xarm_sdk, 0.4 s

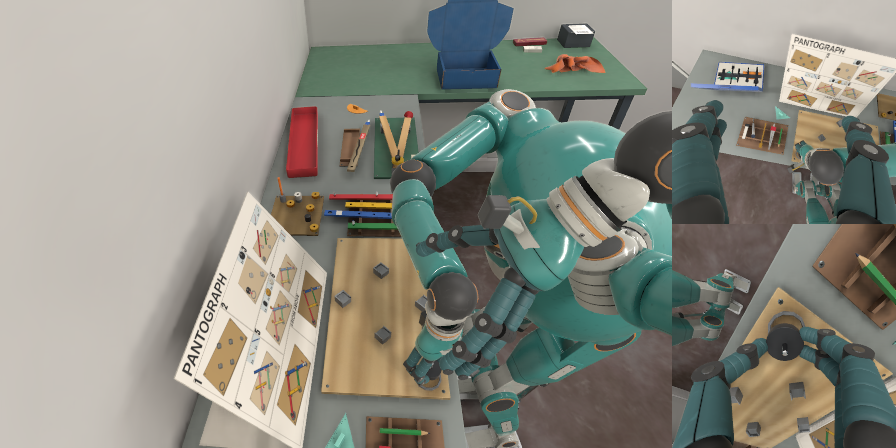R 331 252 54, 3 -6 -100, 85 53 0, 33, tips 0 -26 145, 12 24 146, -12 24 146. L 378 376 435, 68 -2 -74, 3 -100 6, 126, tips 0 75 145, 12 -74 147, -12 -74 147. Base. Camera 480 649 809, 2 -73 -68, -100 3 -6
right.set_servo_cartesian([330.9, 251.6, 54.1, -180.0, 3.8, 121.9])
right.set_gripper_position(220)
right.move_thumb(0.0, -25.8, 144.9)
right.move_index(11.5, 24.4, 146.5)
right.move_middle(-11.5, 23.7, 146.1)
left.set_servo_cartesian([378.5, 375.8, 434.6, 175.5, -42.5, 5.0])
left.set_gripper_position(850)
left.move_thumb(0.0, 75.1, 145.4)
left.move_index(11.5, -74.1, 146.5)
left.move_middle(-11.5, -74.1, 146.5)
base.move(0.0, 0.0, 0.0)

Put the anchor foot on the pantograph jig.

right.set_servo_cartesian([332.6, 254.2, 35.2, -179.9, 7.3, 121.8])
right.set_gripper_position(120)
right.move_thumb(0.0, -7.2, 138.1)
right.move_index(11.5, 10.2, 141.9)
right.move_middle(-11.5, 8.9, 141.4)
left.set_servo_cartesian([378.4, 376.0, 434.5, 175.5, -42.5, 5.0])
base.move(0.0, -0.1, 0.0)
